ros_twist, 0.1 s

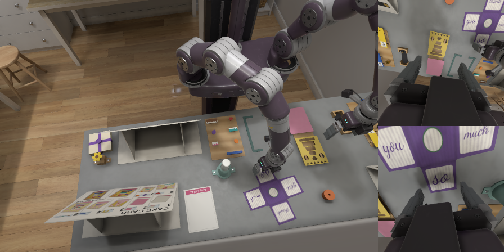R 426 73 43, 0 0 -100, 16 -99 0, 94. L 399 306 268, 0 0 -100, 0 -100 0, 94. Base. Camera 668 -259 1005, -47 2 -88, 14 99 -5

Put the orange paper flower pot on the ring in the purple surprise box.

right_twist: {linear: {x: 0.004, y: -0.014, z: -0.054}, angular: {x: 0.03, y: -0.02, z: 0.00}}
right_gripper: {position: 0.094}
left_twist: {linear: {x: 0.000, y: 0.000, z: 0.000}, angular: {x: 0.00, y: 0.00, z: 0.00}}
left_gripper: {position: 0.094}
cmd_vel: {linear: {x: 0.000, y: 0.000}, angular: {z: 0.00}}
